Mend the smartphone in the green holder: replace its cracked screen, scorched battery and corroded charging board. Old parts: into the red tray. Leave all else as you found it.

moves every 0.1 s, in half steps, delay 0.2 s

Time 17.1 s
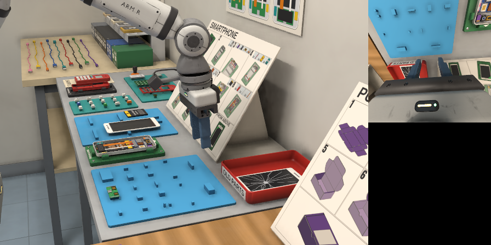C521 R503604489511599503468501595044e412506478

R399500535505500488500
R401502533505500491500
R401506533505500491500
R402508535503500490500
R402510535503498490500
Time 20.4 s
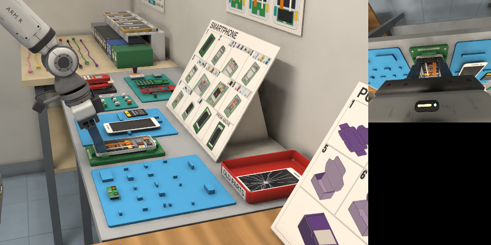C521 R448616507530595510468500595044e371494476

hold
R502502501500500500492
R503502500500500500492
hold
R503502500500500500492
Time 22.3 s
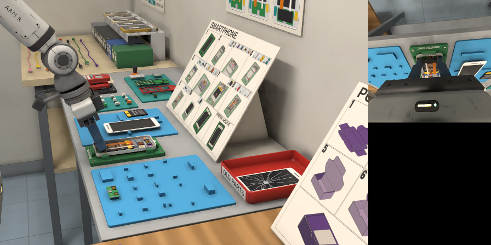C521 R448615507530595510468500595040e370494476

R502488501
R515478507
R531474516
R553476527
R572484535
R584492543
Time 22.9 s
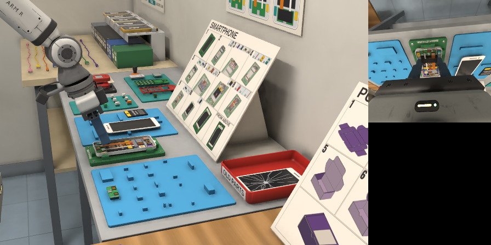C521 R453610510530595510468500595040e372494477

R587496546
R587502543
R586510541
R575520538
R559530532
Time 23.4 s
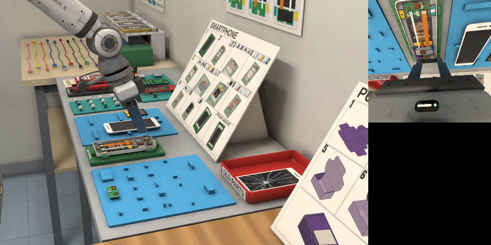C521 R476609521530595509468500595040e393498486

R533538517
R512542505
R500534500
R498522499
R498510499
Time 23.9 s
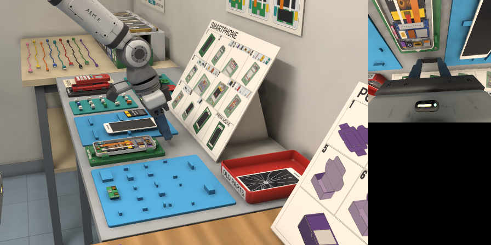C521 R487619526530595510468500595040e404503491

hold
hold
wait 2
R500500500500500500514
R500500500500500500507
hold
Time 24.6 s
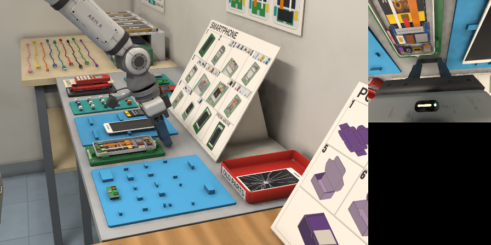C521 R487621526530595510468500595040e405504491

hold
hold
hold
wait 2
R500484500
R497466500500500500497
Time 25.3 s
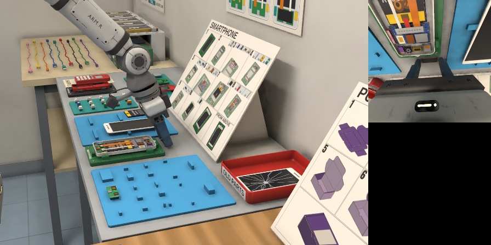C521 R487621526530595510468500595047e405504492

R484448491498500506500
R467444477494500513500
R442460461488500526500
R425486449480502538500
R428508452479502543500
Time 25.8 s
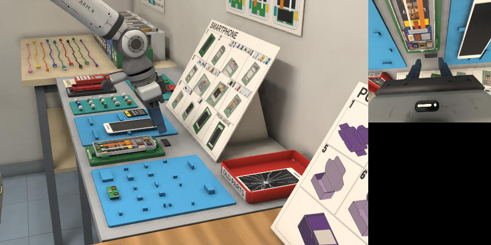C521 R479609522520598505468501595044e397500487

R443520462480502538500
R467524477488500524500
R487526491495500512500
hold
R500506500
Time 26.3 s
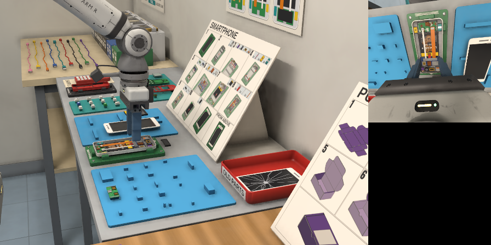C521 R467614513494600493468505595044e400501488

hold
hold
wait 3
R497504500
R497510500
R499510502
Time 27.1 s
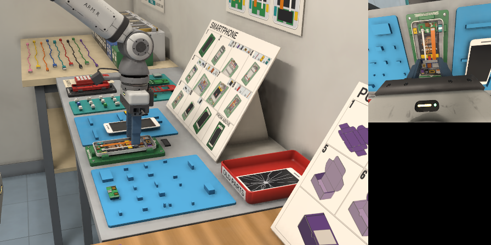C521 R467615513493599492468505595044e401502489

R500508500
R502504494
R505500488
hold
R502500494500500497500
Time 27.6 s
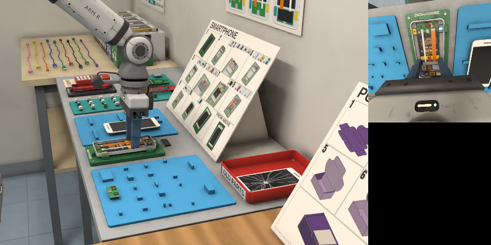C521 R467616513493600493468505595044e402502489

R503500500506500492500
R505500504513500488500
hold
R500498503
hold
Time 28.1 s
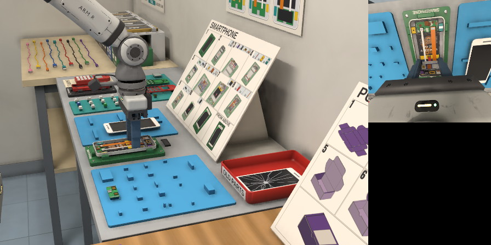C521 R467616513499600499468500595044e399501487

R500500500501500498500
hold
hold
hold
R497500500492500506500
R496498499484500513500
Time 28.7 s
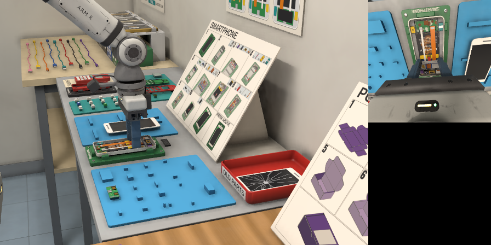C521 R467617514500600500468500595044e399501487

R501500493
R502500486
R500500487499500502500
R501500490500500500500
R501500498505502494500
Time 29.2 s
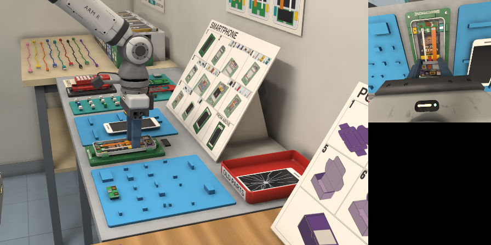C521 R467616513494600493468504595044e402502488

R502500504510502488500
R502502504508500491500
hold
R500500500501500498500
hold
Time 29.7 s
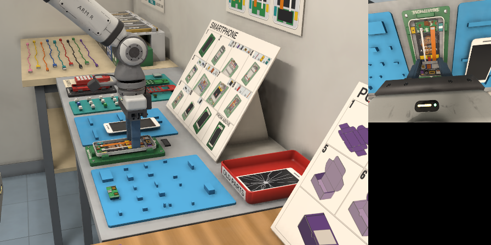C521 R467617514499600499468501595044e399501487

hold
hold
hold
R500498500500500500496
hold
hold
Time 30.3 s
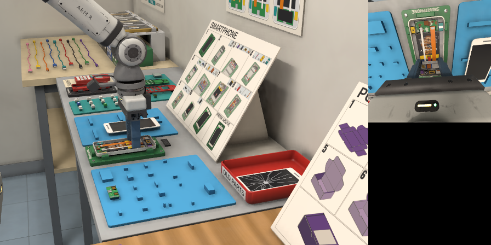C521 R467616513500600499468500595044e399501487

R500500500500500500496
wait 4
R500494500
R503484500
R517472499
R538464498
R568472497
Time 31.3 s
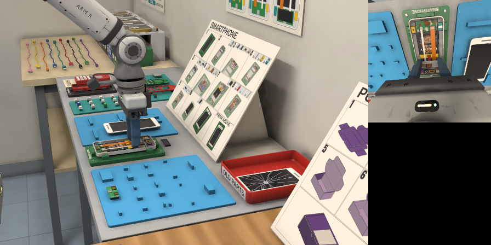C521 R468614514500600499468500595041e398500486

R591488498
R593510498
R579528497
R547542498500500497500
R518550500
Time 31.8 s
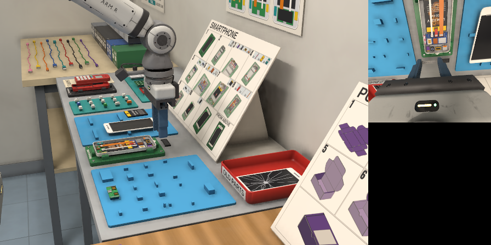C521 R488611513499600500468500595041e413507489

R502540501
R500526500
R500512500
hold
hold
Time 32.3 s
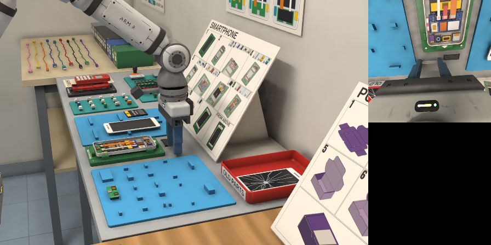C521 R492621513500600499468501595041e418511490

hold
hold
R498500499500500500514
R498500499500500500505
hold
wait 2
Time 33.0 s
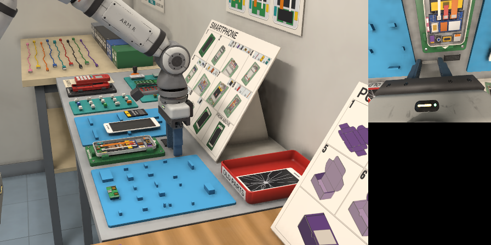C521 R492621513500600499468501595046e418511490

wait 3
R500484500
R499468502
R494458500500498500500
R487456500500492500540
R470464501500480500540
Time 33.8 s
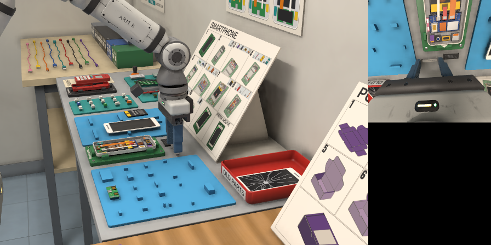C521 R492617513500600499468501595046e415509489

R456474502500466500540
R448484503501452498538
R445490503501442498500
R443494502501434498500
R445496503501428498500
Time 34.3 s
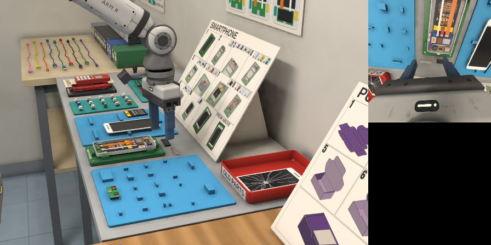C521 R482609513501600500441500581076e404503487

R445498503503424500500
R448500503502422501500
R451504502502424501500
R455506504503428500500
R462508502503436500500
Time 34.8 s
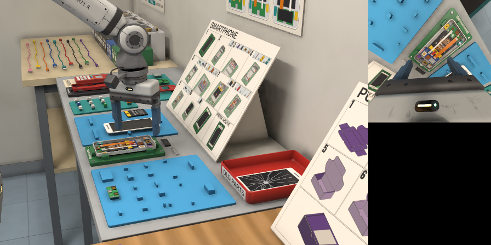C521 R467609514501600503403500524092e393498484

R466510500502446501500
R473512501500458500500
R480514502500470500500
R489516501500484500500
R496518499
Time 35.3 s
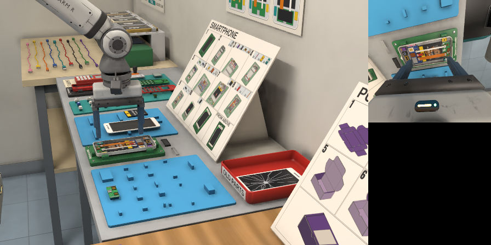C521 R458612514499600505404500473092e390497484

R500512500
hold
hold
hold
hold
